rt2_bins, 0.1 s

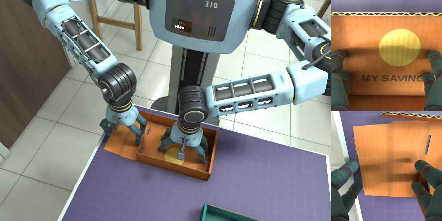R 440 -124 33, 1 -1 -100, 0 100 -1, 80, tips 19 -48 131, 19 48 131, -19 48 131, -19 -47 132. L 436 60 13, 0 0 -100, 0 -100 0, 112, tips 19 66 131, 19 -67 131, -19 -67 131, -19 66 131. Base. Camera 787 74 677, -58 -13 -81, -28 96 5

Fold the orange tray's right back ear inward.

0 132 138 128 128 128 128 72 128 128 128 128 128 128 128 128 128 128 128 128 128 128 128 128 128 128 22 127 128 129 128 129 128 128 128 128 128 128 129 128 128 128
